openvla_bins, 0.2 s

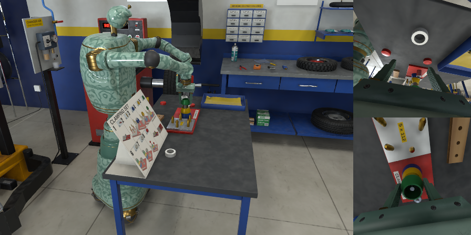R 57 -98 1679, 1 91 41, -98 -7 18, 55. L 48 -250 1995, -12 98 -17, 98 8 -20, 82. Base. Camera 723, -1 -91 -41

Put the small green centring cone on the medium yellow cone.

128 134 130 128 128 128 105 128 128 128 128 128 128 190 128 128 128
